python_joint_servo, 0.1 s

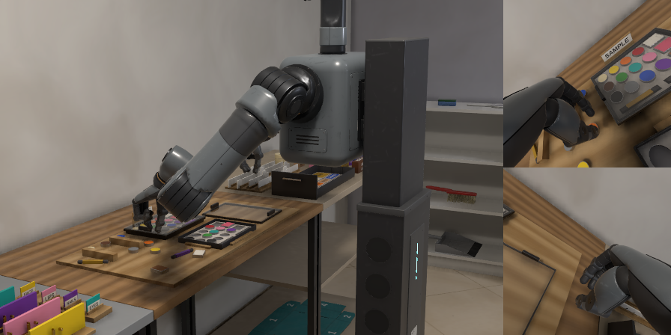R joints -9 57 -5 121 34 -63 35, 511 -386 131, 1 -1 -100, 100 -9 1, 18, tips 17 28 123, 25 62 124, 6 63 125, -13 40 67. L joints 26 41 -57 111 9 -73 72, 538 100 61, 0 -1 -100, -100 -5 0, 6, tips 17 -30 124, 25 -62 125, 6 -44 75, -13 -41 67. Torso joints 669. Base. Camera -609 1496 611, 50 -84 -21, -86 -51 -1
right.servo_j([-0.151, 0.993, -0.091, 2.105, 0.595, -1.104, 0.611])
right.gripper.move(0.018)
right.move_thumb(0.017, 0.028, 0.123)
right.move_index(0.025, 0.062, 0.124)
right.move_middle(0.006, 0.063, 0.125)
right.move_ring(-0.013, 0.040, 0.067)
left.servo_j([0.453, 0.723, -0.996, 1.936, 0.153, -1.281, 1.250])
left.gripper.move(0.006)
left.move_thumb(0.017, -0.030, 0.124)
left.move_index(0.025, -0.062, 0.125)
left.move_middle(0.006, -0.044, 0.075)
left.move_ring(-0.013, -0.041, 0.067)
torso.move(0.669)
base.move(0.000, 0.000, 0.000)

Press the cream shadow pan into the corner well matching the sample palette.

right.servo_j([-0.150, 0.992, -0.093, 2.103, 0.594, -1.103, 0.610])
right.move_thumb(0.017, 0.029, 0.124)
right.move_index(0.025, 0.063, 0.124)
right.move_middle(0.006, 0.062, 0.124)
right.move_ring(-0.013, 0.040, 0.066)
left.servo_j([0.475, 0.786, -0.950, 1.871, 0.236, -1.184, 1.193])
left.gripper.move(0.007)
left.move_index(0.025, -0.063, 0.125)
